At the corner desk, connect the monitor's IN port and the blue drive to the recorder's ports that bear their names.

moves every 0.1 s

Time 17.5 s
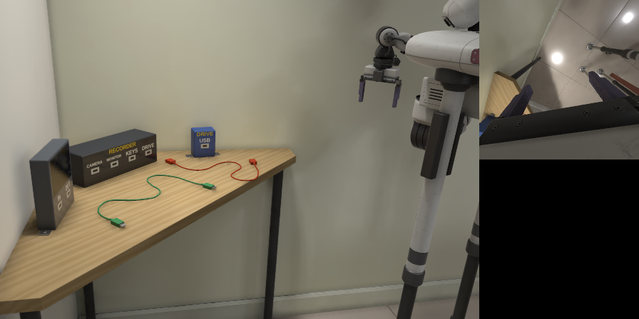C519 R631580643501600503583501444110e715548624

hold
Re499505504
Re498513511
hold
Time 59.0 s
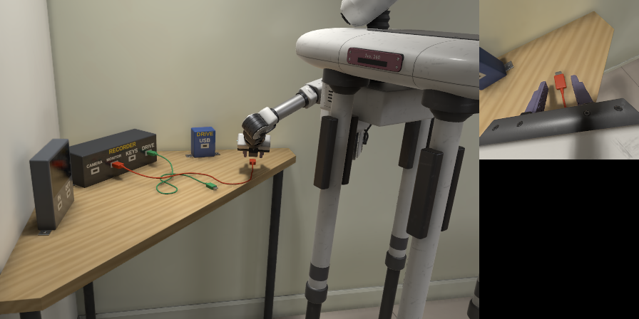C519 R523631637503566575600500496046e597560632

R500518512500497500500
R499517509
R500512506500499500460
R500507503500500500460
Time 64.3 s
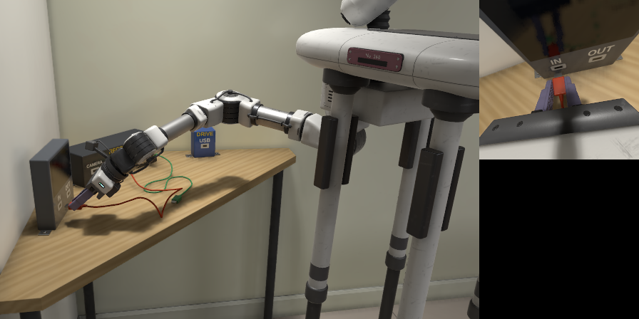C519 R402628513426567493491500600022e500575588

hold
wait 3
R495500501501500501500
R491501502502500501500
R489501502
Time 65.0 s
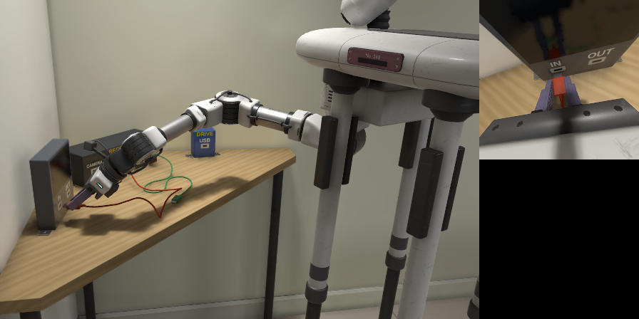C519 R401628514425566494491498600022e500575587

R490500501
R491500500
R492500499
R489500499
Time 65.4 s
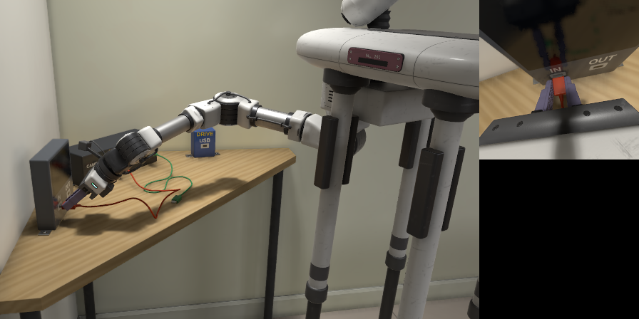C519 R398628514426567495491498600022e499576585

R486500499
R483500499
R482501499
R484501499
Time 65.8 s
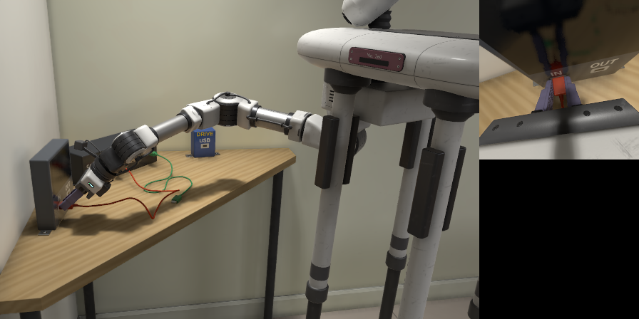C519 R396628514427568495491498600022e498576583

hold
R488501500
R492501500
R497501500
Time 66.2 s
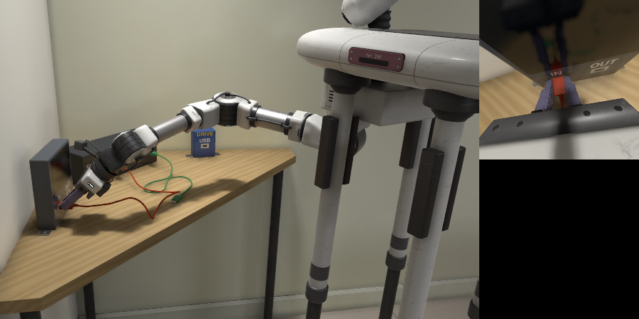C519 R396628514427568495491498600022e498576584

R500500500
R501500500
hold
hold
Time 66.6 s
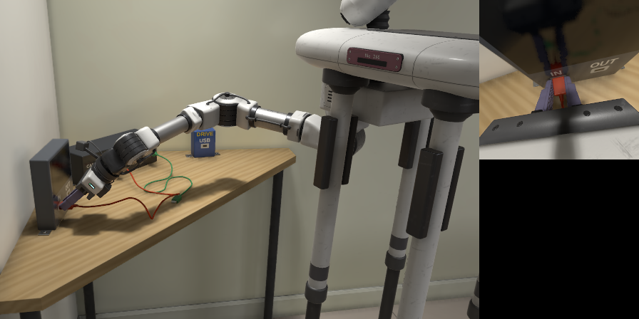C519 R396628514425566495491498600022e498576585

hold
hold
R501500500500500500516
hold
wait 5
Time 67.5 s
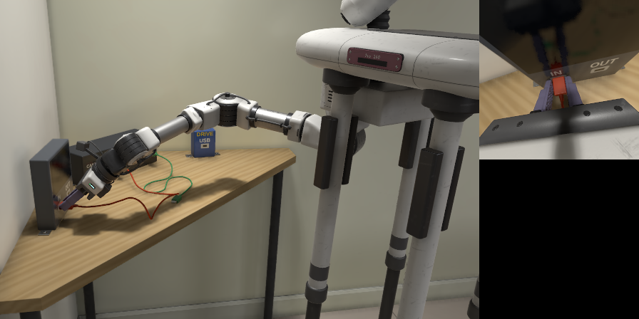C519 R397628514425566495491498600032e499576585

hold
hold
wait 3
R503495500500499500508
R508490501500498500506
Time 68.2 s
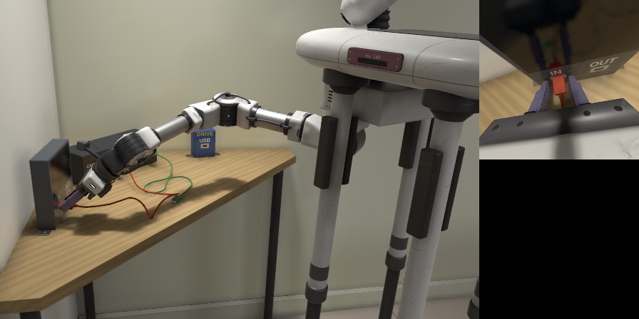C519 R397628514425566494491498600038e499576585

R517481505500495500500e511484517
R525476511500492500503
R530479523500487500500
R532487532500483500500
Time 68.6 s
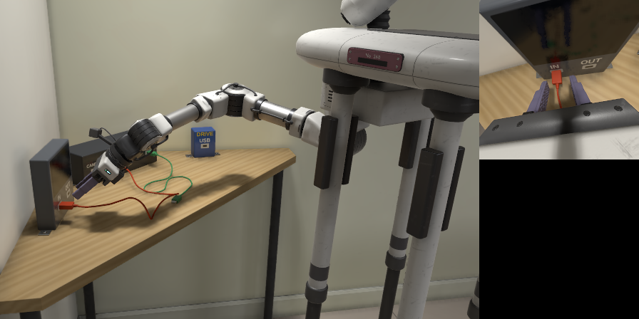C519 R406619518426566487480498598041e505570596

R534494539500481499500
R536497539500480499495e546493547
R538498538500480499500e549493543
R540500537500481500500e550497539
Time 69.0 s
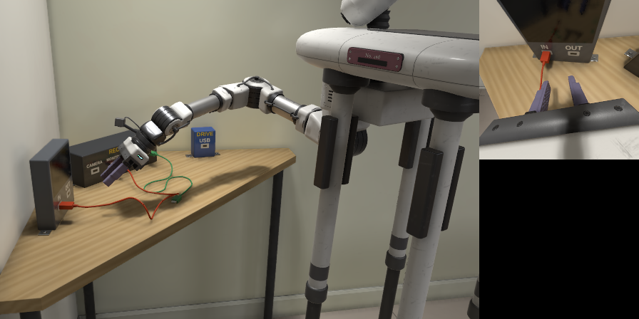C519 R420618533433567468455498590036e523567615

R542502537500481499500e550507536
R543503536500482499500
R544504535500482499500
R545505534500482500497
